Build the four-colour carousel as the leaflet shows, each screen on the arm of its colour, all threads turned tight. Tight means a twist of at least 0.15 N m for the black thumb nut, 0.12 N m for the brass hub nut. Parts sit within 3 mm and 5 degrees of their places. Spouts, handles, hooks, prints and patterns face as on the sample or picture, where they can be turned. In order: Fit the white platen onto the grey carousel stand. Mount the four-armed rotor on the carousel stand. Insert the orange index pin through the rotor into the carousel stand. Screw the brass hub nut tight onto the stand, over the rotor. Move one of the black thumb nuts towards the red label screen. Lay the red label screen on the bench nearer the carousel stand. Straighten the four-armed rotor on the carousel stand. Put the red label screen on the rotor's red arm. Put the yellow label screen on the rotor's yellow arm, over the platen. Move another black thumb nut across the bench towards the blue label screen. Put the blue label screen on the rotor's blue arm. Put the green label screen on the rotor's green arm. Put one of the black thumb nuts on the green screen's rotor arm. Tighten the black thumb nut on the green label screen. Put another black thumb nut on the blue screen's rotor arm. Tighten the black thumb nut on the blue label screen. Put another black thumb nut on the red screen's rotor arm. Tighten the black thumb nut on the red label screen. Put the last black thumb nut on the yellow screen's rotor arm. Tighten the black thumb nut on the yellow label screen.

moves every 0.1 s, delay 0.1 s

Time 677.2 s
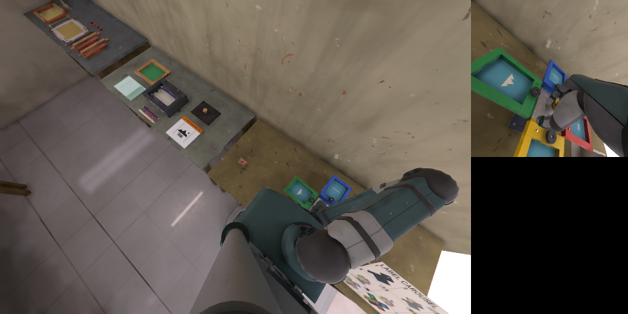C568 R606732266505600493580500560019t515523624i515570625m506543575e627605271

R477521524501488502500
R483520516501492501500
R489515509501495501500
R494508505
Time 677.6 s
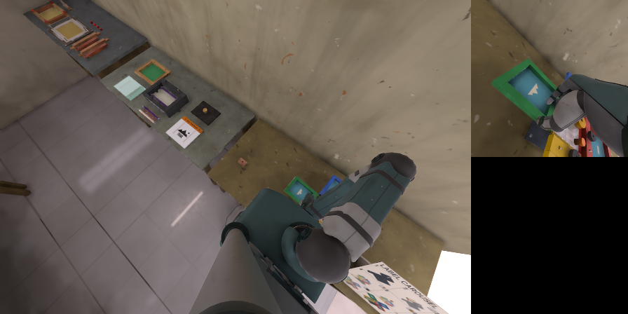C568 R597740274505600495569500572020t515523624i515571625m506543575e617614286

hold
hold
R500500500500500500500
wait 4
R500500499
hold
hold
R500504500t500501500i500499500
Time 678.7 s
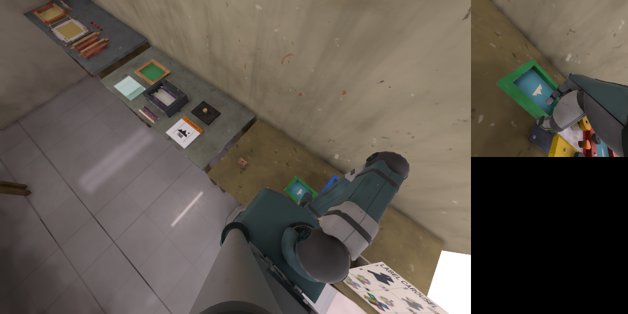C568 R596741275504600495569500573020t515523624i515571625m506543575e615616288

R500509500t500505500i500497500m500500499
R500511500t500501500i500501500
R500510500i500500501
R500509500
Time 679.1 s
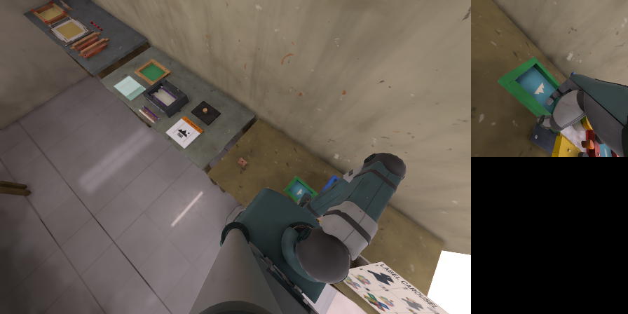C568 R596744275504600495569500573016t515525624i515569625m506543574e615619288

R500508500i500499500m500500501
hold
hold
Rt500505500i500494500
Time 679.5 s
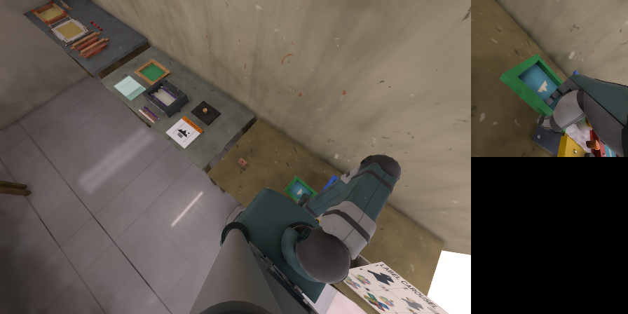C568 R596747275504600495569500573018t515524624i515570626m506543574e615622288

Ri500495500
Rt500505500i500495500
Rt500505500i500494500
Rt500504500
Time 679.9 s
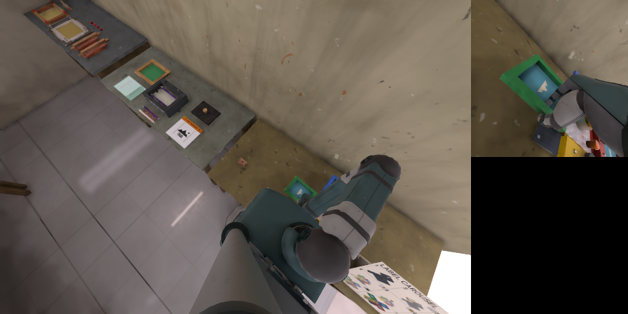C568 R596747275504600495569500573011t515528624i515565626m506543574e615622288

Rt500499500i501494500
Rt500499500i501494500
Rt500502499i500498499
Rt501507499i501495498m500500499
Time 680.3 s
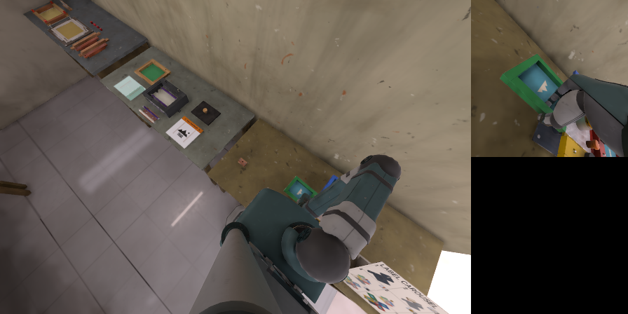C568 R596747275504600495569500573008t515529625i516560626m506543575e615622288

Rt501512497i502491496m500500497
Rt501514497i502488496
Rm500500497
Rm500500497
Rt501512496m500500497
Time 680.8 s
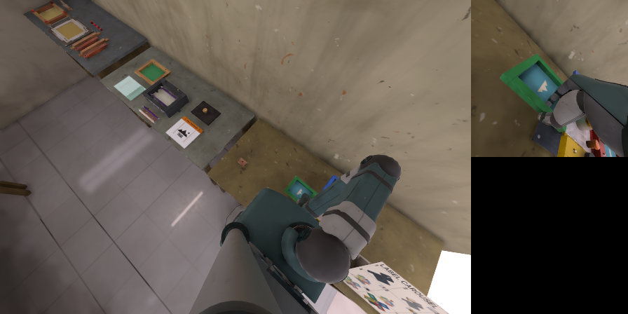C568 R596747275504600495569500573005t515531625i516559625m506544572e615622288

Rm500500497
hold
Rm500500497
R500500499500499499500
hold
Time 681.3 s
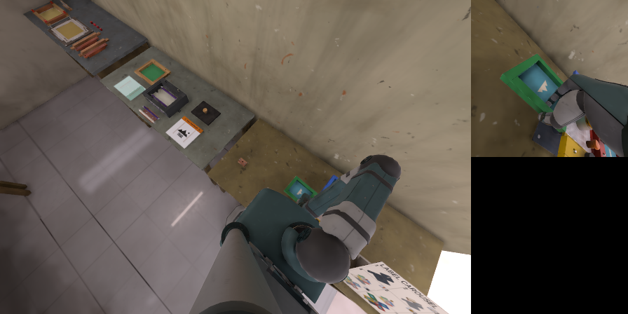C568 R596747275505600495568500573005t515531624i516559625m507544567e615622288

R500500499499499500500m500500497
R500500499499499500500
R499500499499499499500
R499500498t500512497m500501498
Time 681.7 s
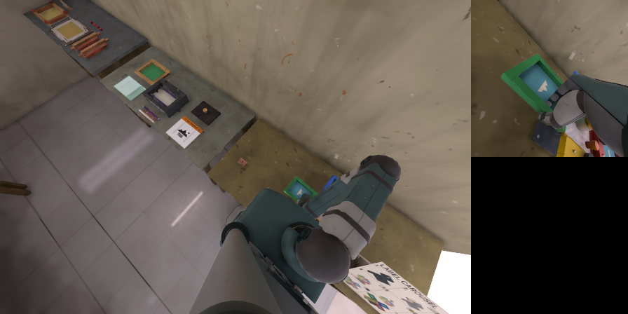C568 R596747275506600495567500574005t516531624i516559625m507544564e615622288

R499500498499499499500
hold
hold
R500500499499499499500
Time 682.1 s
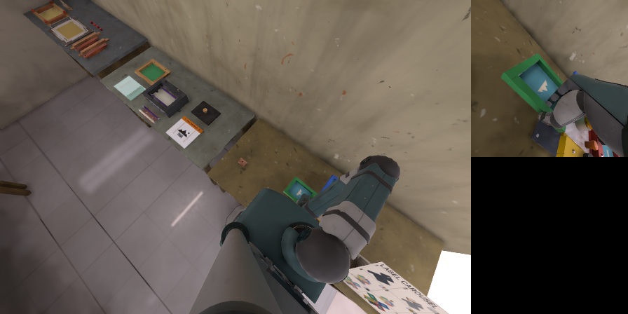C568 R596747274507600494566500575006t516531624i516559625m507545563e615622288

hold
R500500499
R500500499500499500500
R499500499499499499500
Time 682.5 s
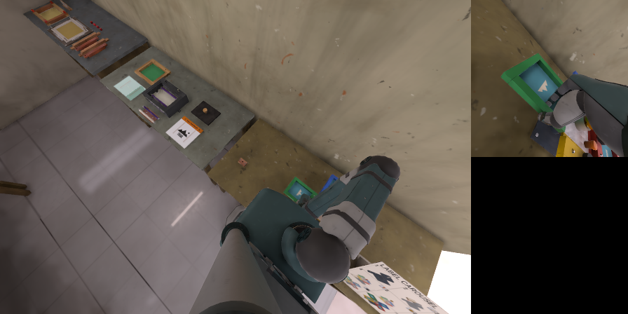C568 R596747274507600493565500576006t516531624i516559625m507545563e615623287

hold
R500500499499499499500
R500500499
R500500499
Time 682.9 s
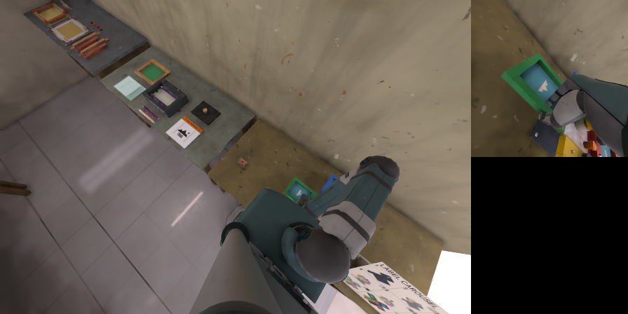C568 R596747273509599492564500577006t516531624i516559625m507545563e615623287

R500500499500499499500
R500500499
Rt500509497i501491497
Rt500503499i500497499
